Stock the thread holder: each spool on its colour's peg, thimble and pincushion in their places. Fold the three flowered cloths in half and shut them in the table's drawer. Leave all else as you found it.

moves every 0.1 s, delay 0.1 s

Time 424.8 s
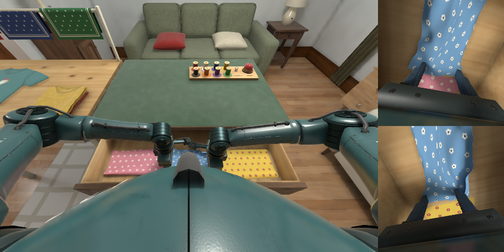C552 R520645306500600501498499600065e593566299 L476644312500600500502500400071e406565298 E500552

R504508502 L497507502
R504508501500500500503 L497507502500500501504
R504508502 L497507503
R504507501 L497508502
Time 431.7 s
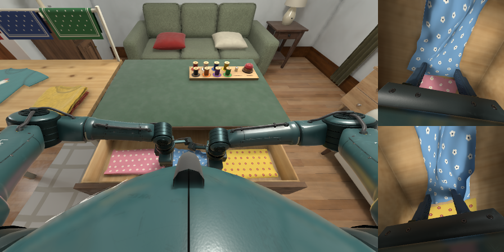C552 R520645306500600501497499600048e592567298 L477644312501600501502501400066e407566298 E500552

R504508500 L496509500500500501504
R505509500 L495509500
R506509500499500499504 L495509499500500501503
R507509501 L494509499
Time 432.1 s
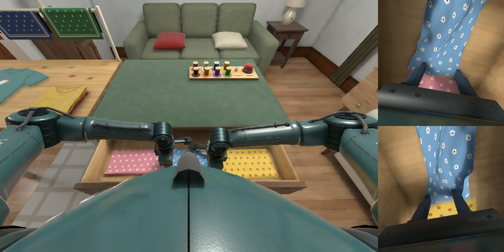C552 R520645306499600501497499600053e593567298 L476644313501600501502501400071e406566298 E500552

R507509500499501499500 L493510499500500501503
R508509500
L493510499
R507510500
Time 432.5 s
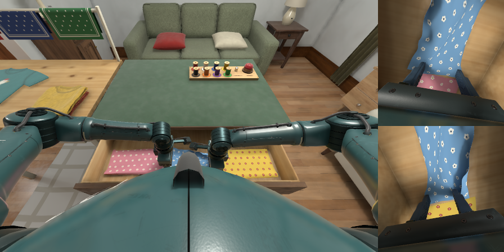C552 R521645306499600501497499600054e594566298 L476644313502600501502501400073e406566297 E500552

R506510500499500498503
R506510500499500498503
hold
hold
